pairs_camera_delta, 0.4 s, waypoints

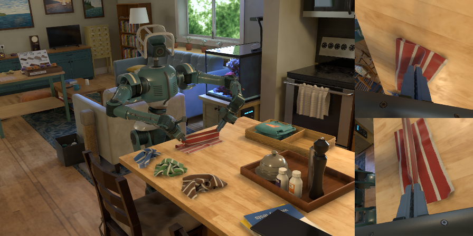R 33 114 1972, 47 45 75, 54 53 -66, 3. L 246 65 2100, -52 82 24, 53 53 -66, 2. Base. Camera 843, -5 -94 -33

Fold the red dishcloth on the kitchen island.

R: position x=-20 y=-32 z=+18 rotation rx=-5.0 ry=+1.5 rz=-3.5 grip=+2 | L: position x=-18 y=-33 z=+18 rotation rx=-5.6 ry=+1.3 rz=-3.2 grip=-2 | base forward=+0 left=+0 turn_left=+0.0
